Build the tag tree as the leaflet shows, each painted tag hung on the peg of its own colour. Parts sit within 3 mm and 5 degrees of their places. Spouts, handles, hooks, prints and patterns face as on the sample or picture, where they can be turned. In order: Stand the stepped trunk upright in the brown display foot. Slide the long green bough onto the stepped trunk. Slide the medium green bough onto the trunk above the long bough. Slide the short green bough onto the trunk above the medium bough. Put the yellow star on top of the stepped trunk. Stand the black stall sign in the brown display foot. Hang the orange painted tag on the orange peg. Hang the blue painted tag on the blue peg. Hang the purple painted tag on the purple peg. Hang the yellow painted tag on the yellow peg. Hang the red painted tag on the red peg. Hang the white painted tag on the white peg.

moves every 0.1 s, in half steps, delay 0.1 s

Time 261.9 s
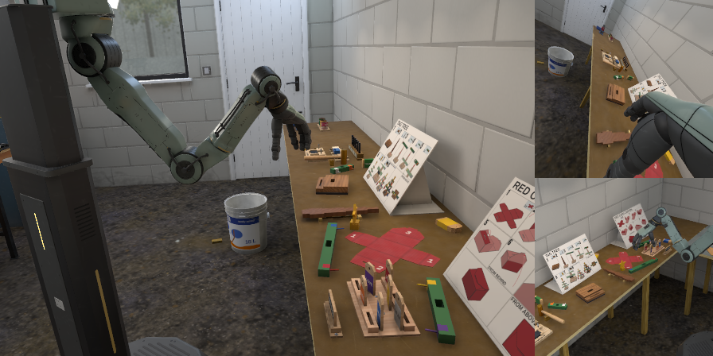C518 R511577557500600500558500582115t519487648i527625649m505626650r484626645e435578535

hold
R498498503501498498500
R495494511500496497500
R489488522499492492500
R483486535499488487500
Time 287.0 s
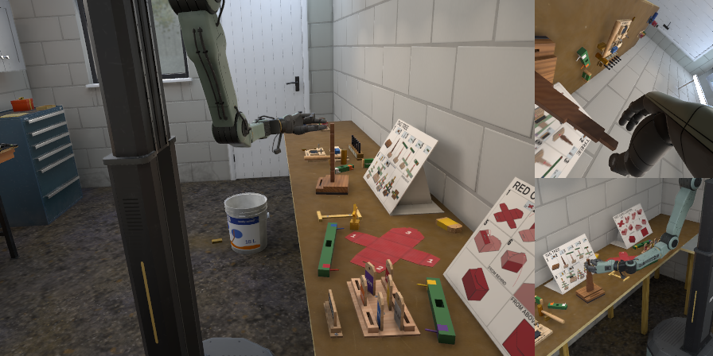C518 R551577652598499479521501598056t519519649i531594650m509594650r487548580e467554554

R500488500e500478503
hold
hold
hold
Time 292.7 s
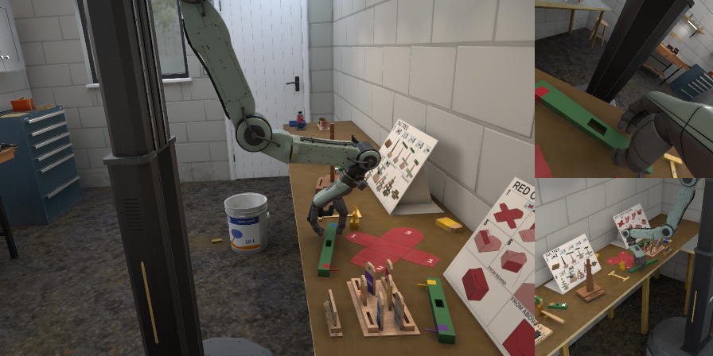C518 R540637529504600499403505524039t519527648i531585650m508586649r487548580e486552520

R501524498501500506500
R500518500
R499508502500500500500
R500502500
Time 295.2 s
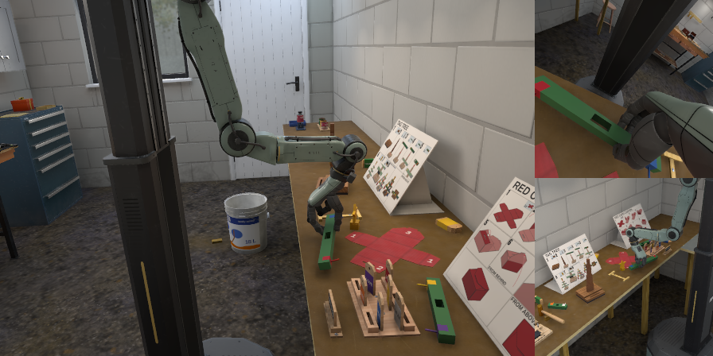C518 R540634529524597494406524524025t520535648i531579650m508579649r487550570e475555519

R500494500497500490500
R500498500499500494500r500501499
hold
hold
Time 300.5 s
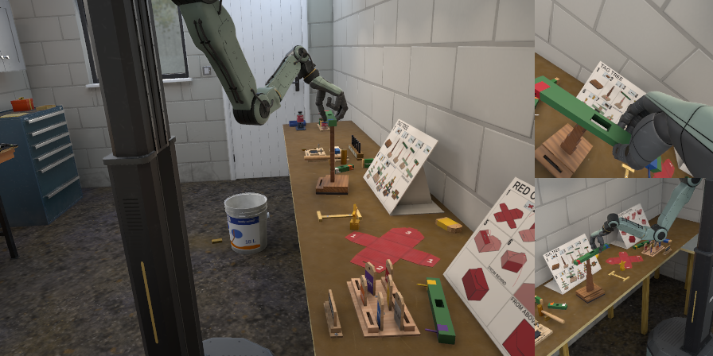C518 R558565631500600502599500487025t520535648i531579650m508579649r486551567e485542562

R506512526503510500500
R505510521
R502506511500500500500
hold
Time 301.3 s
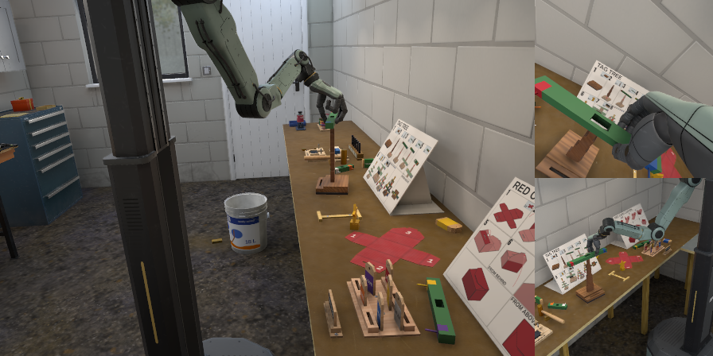C518 R559569637501600503597500478025t521535648i531579650m508579649r486551567e486538567

R499508494504498498500
R501516496503498500500
R500526497
R500536500
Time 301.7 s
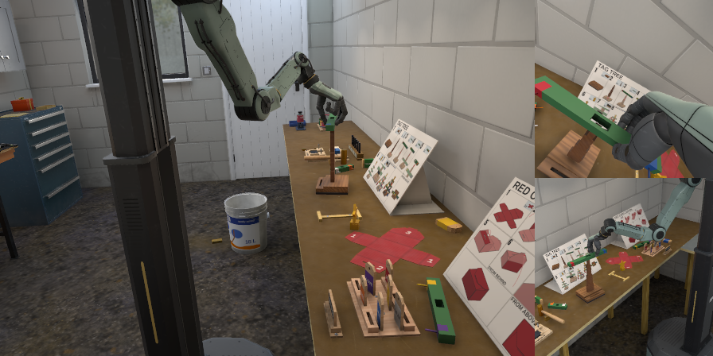C518 R559571636501600506598500479025t521535648i531579650m508579649r486551567e485540565

R500554500
R500570500
R498578499
R498576499
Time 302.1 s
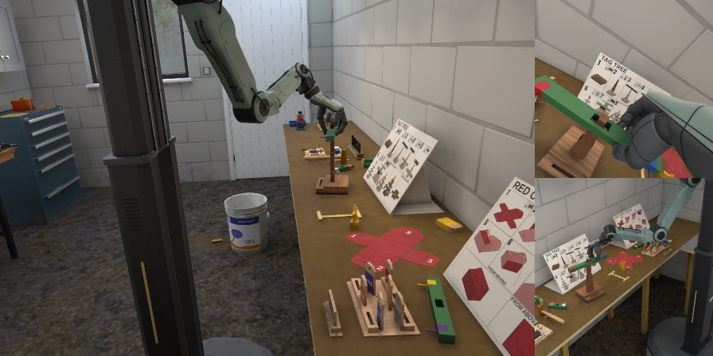C518 R559583637501600506598500479025t521535648i531579650m508579649r486551567e484542563

R500566500
R500552500
R500538500
R498532499
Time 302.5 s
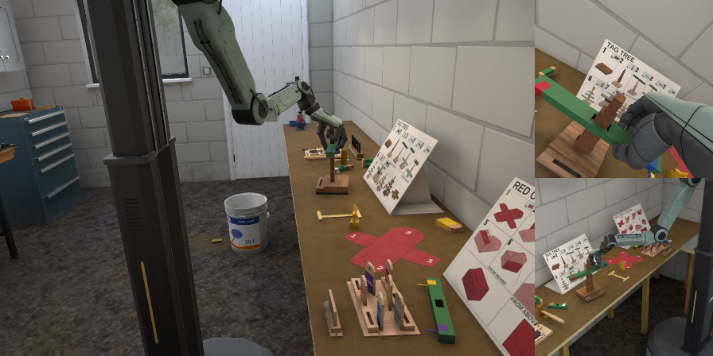C518 R559597637501600506598500479025t521535648i531579650m508579649r486551567e483542562

R498536499
R500548500
R500558500
R500560500
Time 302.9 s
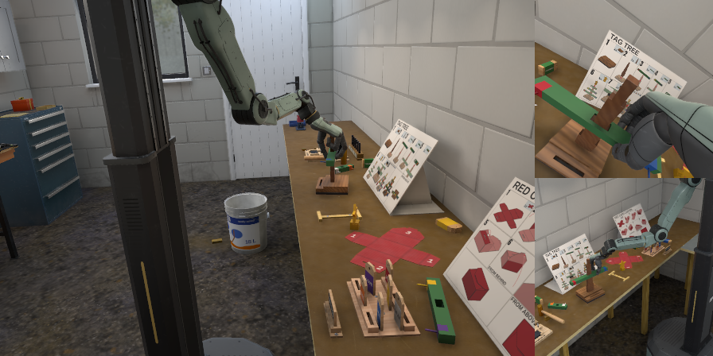C518 R559607637501600506598500479025t521535648i531579650m508579649r486551567e483542562

R500550500
R500536500
R500522500
R500514500
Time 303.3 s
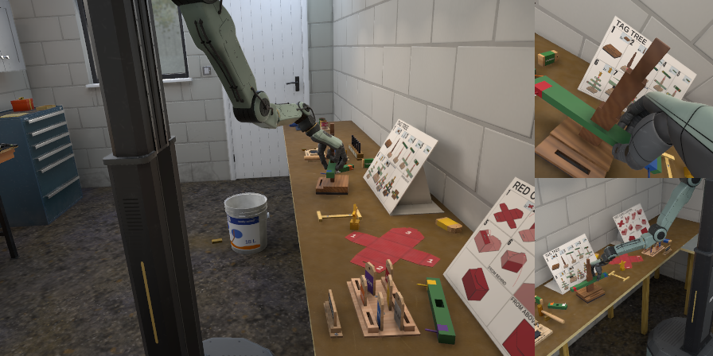C518 R559618637501600506598500479025t521535648i531579650m508579649r486551567e484541564

hold
Rt503533487m499484494
hold
hold
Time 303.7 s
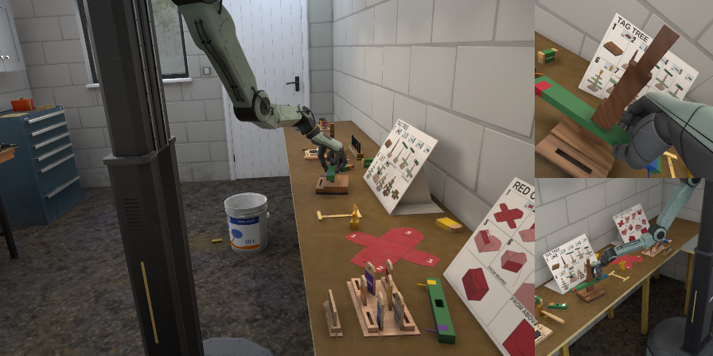C518 R559620637501600506598500479025t521535648i531579650m508579649r486551567e485541564

R498500499t501517495i498490497m499492497
Rt501500500i500499500m500499500
Rt500499500i500501500m500501500
hold
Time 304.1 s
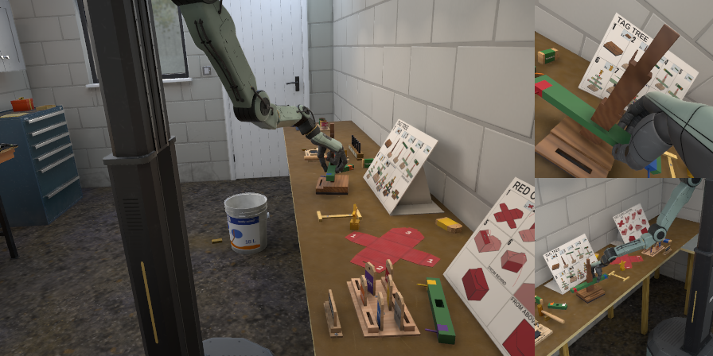C518 R559620637501600506598500479026t520534648i531579650m508579649r486551567e485541564

Rt500501500i500501500m500501500
Rt500500499i500501500m500501500
Rt500496500i500505500m500505500r500500501
Rt499490500i500510500m500510500r500498506
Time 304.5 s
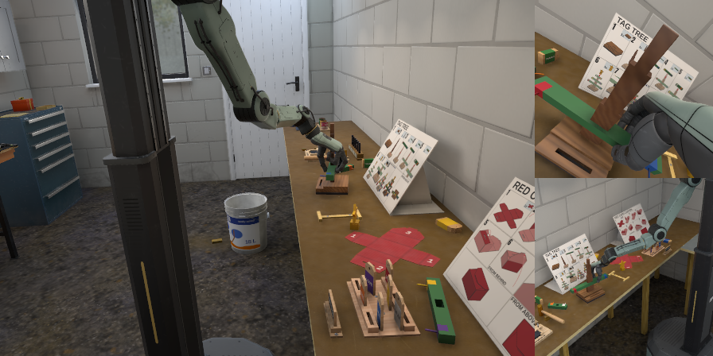C518 R559620637501600506598500479030t521532648i531581650m508581649r486551567e485541564

Ri500507500m500508500r500499506
Rt499495500i500503500m500503500r500499506
Rr500499506
Rr500499506
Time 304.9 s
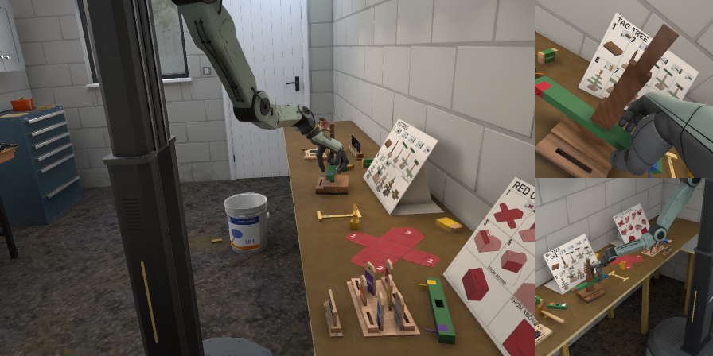C518 R559620637501600506598500479046t520524648i531589650m508589649r486550574e485541564

R500494500r500499504
R501484498
R500470493r500500501
R499454487
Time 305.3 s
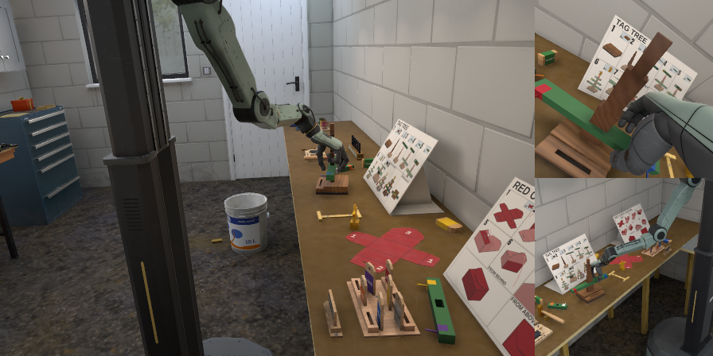C518 R559618636501600506598500479046t520524648i531589650m508588649r487549579e484541563

R503450465
R508462430501500498500
R511476405
R512482396503502500500
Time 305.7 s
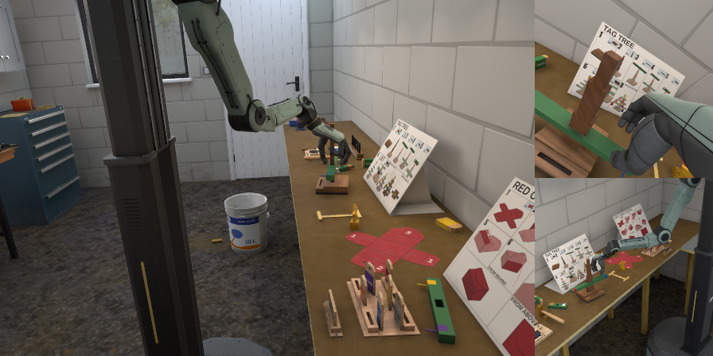C518 R560608626502600507598499479046t520524648i531588650m508588649r487549580e481546554

R512486393
R512490393502500501500
R513492392503500500500
R513494392
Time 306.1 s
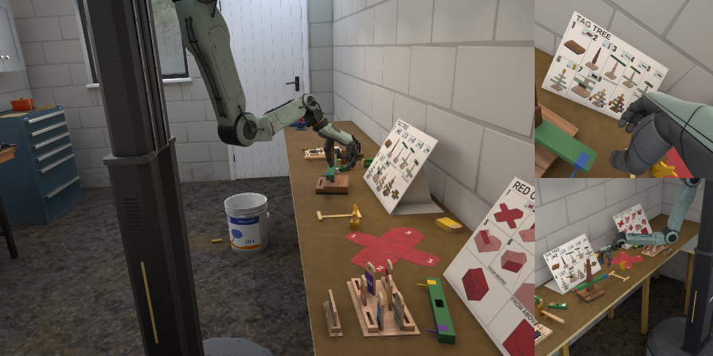C518 R563605603502600509598500479046t520524648i531588650m508588649r487549580e474553538

R512496393
R513498394501502498500
R513500394
R512500393
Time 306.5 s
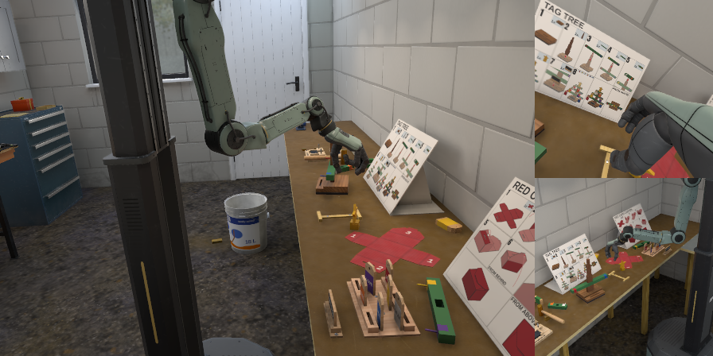C518 R566604579503599511598500478046t520524648i531588650m508588649r487549580e466556525

R512500393500502500500
R512502393501502498500
R512502393
R512504393501500498500
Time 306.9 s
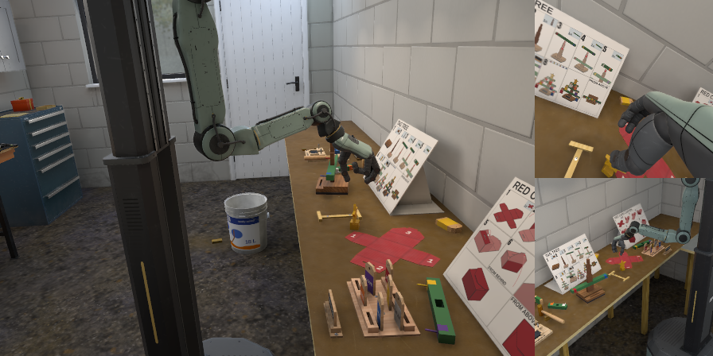C518 R569605555503599512597500478046t520524648i531588650m508588649r487549580e459557518

R513504394
R513504394500502500500
R513504394
R513506394501502498500
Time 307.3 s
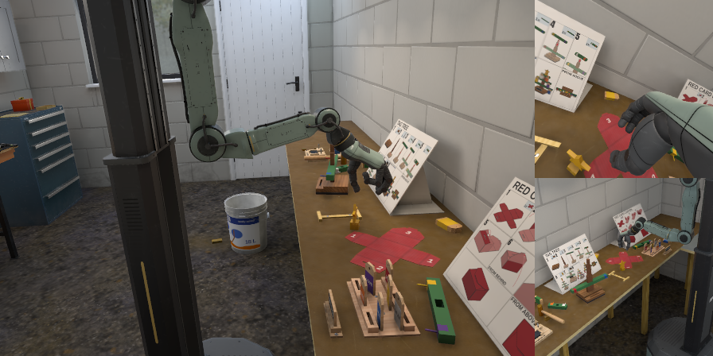C518 R572605532503599514597500477046t520524648i531588650m508588649r487549580e454557516

R513506394
R513504394
R513504394
R512506393500502500500
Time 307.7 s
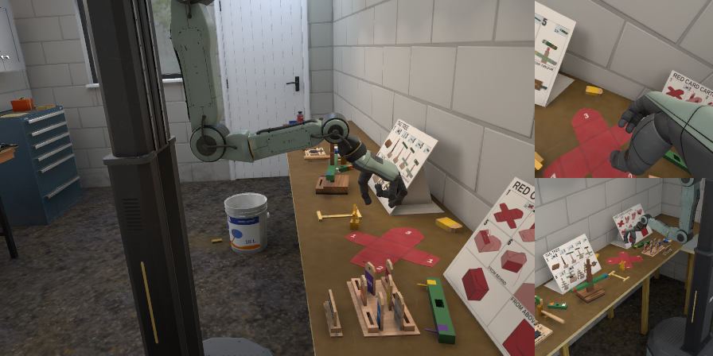C518 R575606509504599515597500477046t520524648i531588650m508588649r487549580e457557517

R512508393
R513506394501500498500
R513506394
R512506393500502500500
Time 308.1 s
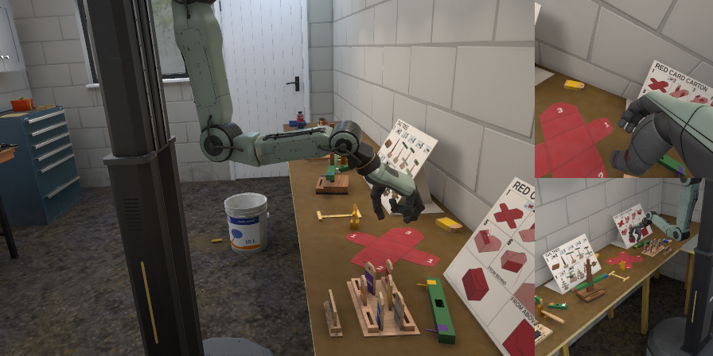C518 R578608485505598517597499477046t520524648i531588650m508588649r487549580e465557513

R512506393
R513504394500502500500
R513504394
R513504394501500498500
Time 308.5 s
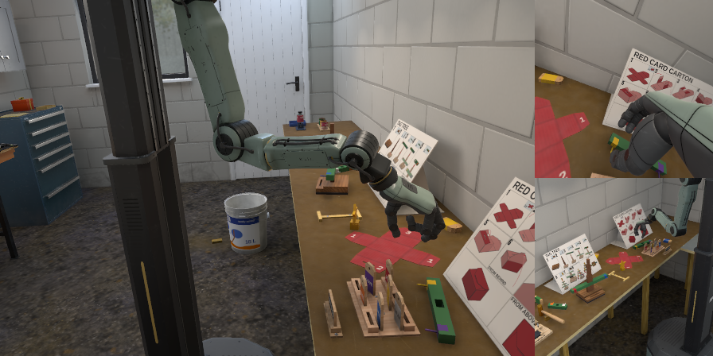C518 R581609462505598518597500476046t520524648i531588650m508588649r487549580e475554504

R513504394
R512502393500502500500
R510502402502502501500
R510500416
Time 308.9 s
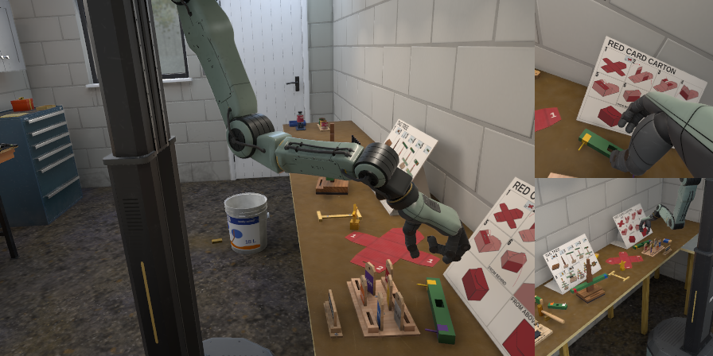C518 R584610438505598520597500476046t520524648i531588650m508588649r487549580e486549490

R508500437
R504500459498502499500
R502498480
R500498493
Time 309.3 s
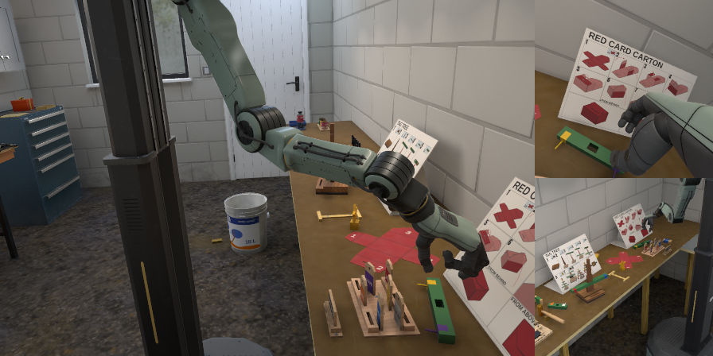C518 R585610426505598521597500475046t520524648i531588650m508588649r487549580e493543479

hold
R500500500500500500500
hold
hold
R500504500
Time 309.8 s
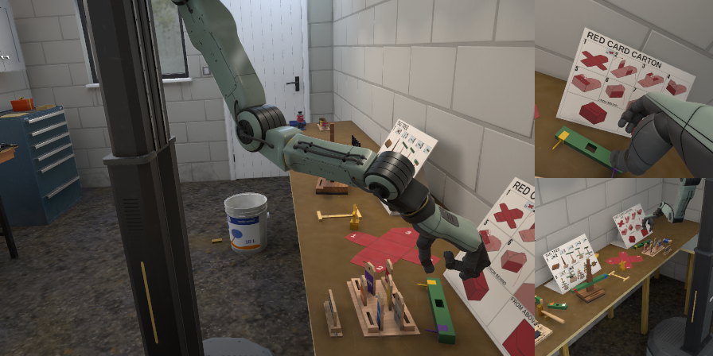C518 R585610426505598520597500475046t520524648i531588650m508588649r487549580e493542478

R500514500e500514500
R500530500e500532500
R500544500e500542500
R500552500e501542498
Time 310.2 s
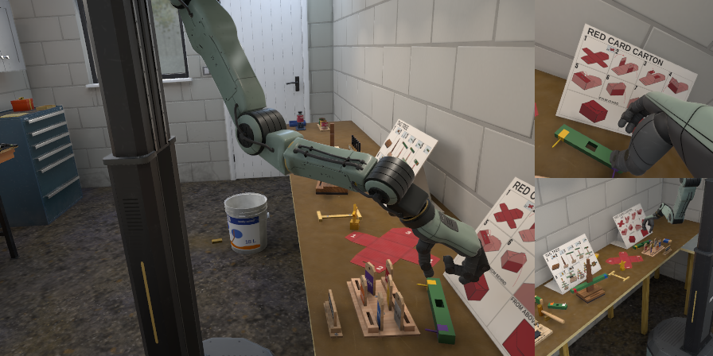C518 R585614426505598520597500475046t520524648i531588650m508588649r487549580e493545478

R500548500e500542500
R500542500e500542500
R500540500e500542500
R499536502e499542502
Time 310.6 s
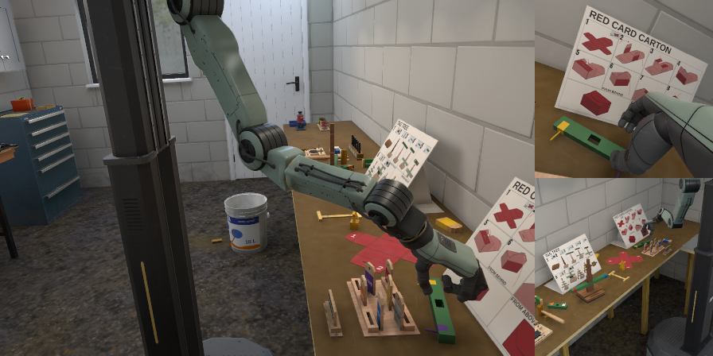C518 R585625425505598520597500475046t520524648i531588650m508588649r487549580e493555478

R500526500e498540503
hold
hold
hold
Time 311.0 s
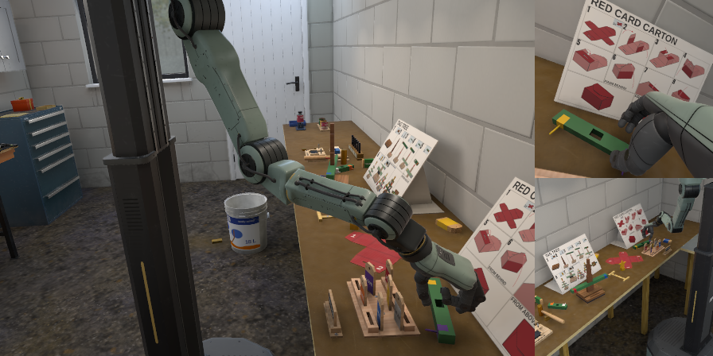C518 R585630426505598520597500475046t520524648i531588650m508588649r487549580e493562478

hold
hold
R502500501t500498500i500502500m500502500
R503498502
hold
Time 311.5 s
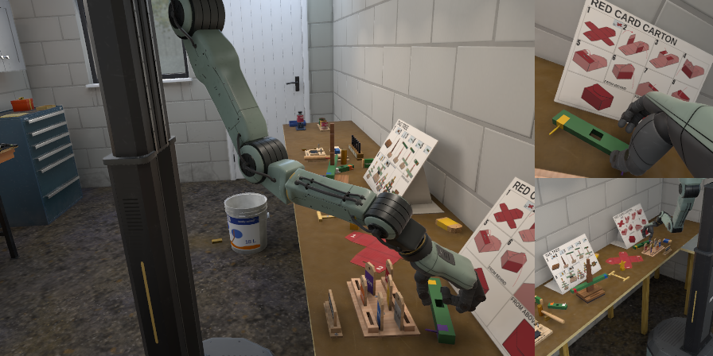C518 R585630426505598520597500475046t520524648i531589650m508588649r487549580e493562478

hold
hold
R502510501t500504500i500496500m500497500
R502522504i499498500m500499500
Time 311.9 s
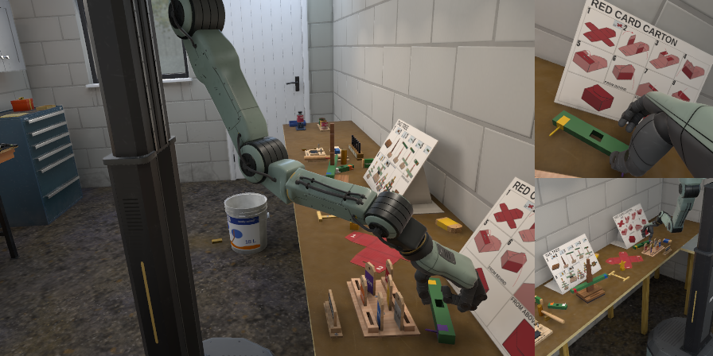C518 R586630426505598520597500475049t520522648i531590650m508590649r487549580e493562478

R501538508t501514498i499493499m500494499r500500497
R503550510t500501500i500498500m500498500r500499500
R503544510t500505499i500496499m500497499r500500499
R501528506t499495501i500501500m500501501r500500502
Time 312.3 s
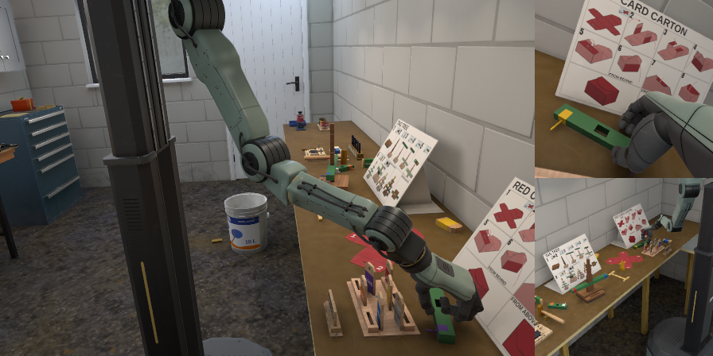C518 R586639427505598521597500475036t520530648i530585650m508586649r487548579e494561478

R499514504i500501500
hold
hold
Rt500501500i500499500m500498500
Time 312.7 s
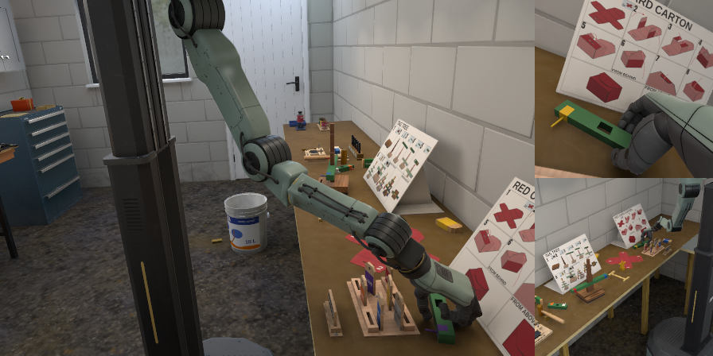C518 R586641428505598520597500475041t519527648i530586650m508587650r487549580e495561478

Rt500505500i500496500m500495500
Rm500495500
Ri500496500m500495500
Rt500503500i500496500m500495500
Rt500503500i500496500m500495500
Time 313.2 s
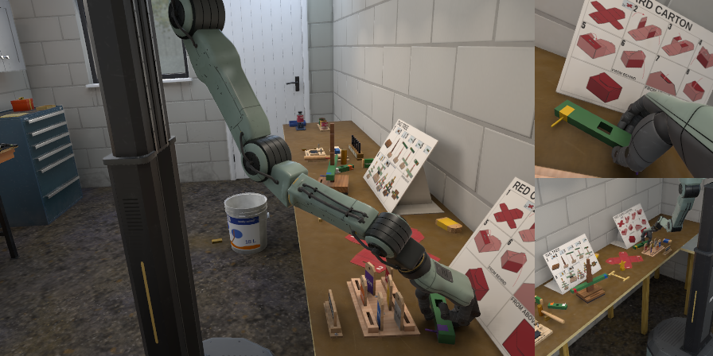C518 R586641428505598520597500475031t519531648i530582650m508581650r487549580e495561478

Rt500500501i500496500m500498500
Ri500501500
Rt501514496i499495498m499493497r500500498
Rt503528491i499489497m499487495r500500496
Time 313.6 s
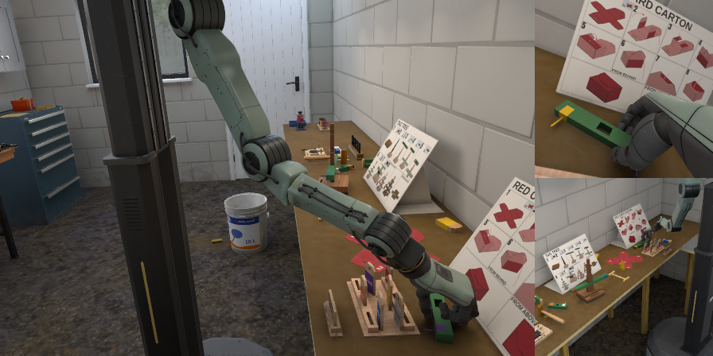C518 R586641428505598520597500475029t519531649i531579650m508579650r487549580e495561478

Rt504536486i498483495m499483493
R500492500m499483493r500500496
R500482500t503534487i498482494m499481492r500500497
R501470498r500500497
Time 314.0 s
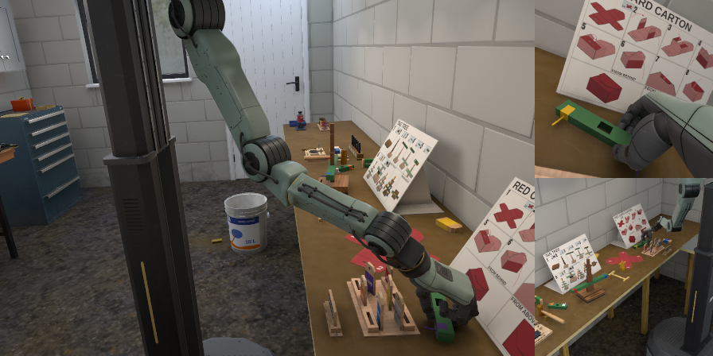C518 R586640428505598520597500475025t520535648i530579650m508578650r487549575e495561478

R500462500r500501497
R500466500
R500476500r500501497
hold
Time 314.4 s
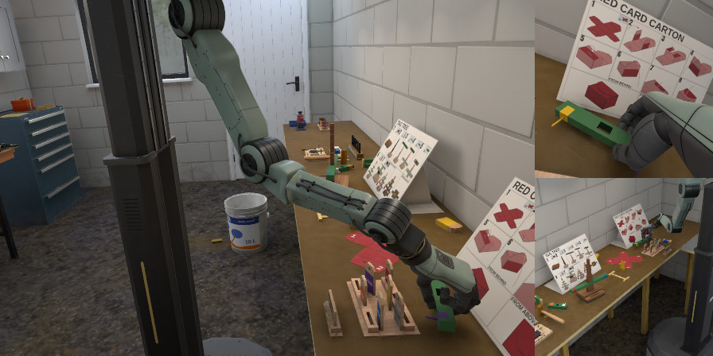C518 R586633428505598520597500475024t520535648i531578649m508578650r487550572e493562479

Rr500501497
R500500500
hold
R499498502r500501499
R499492509
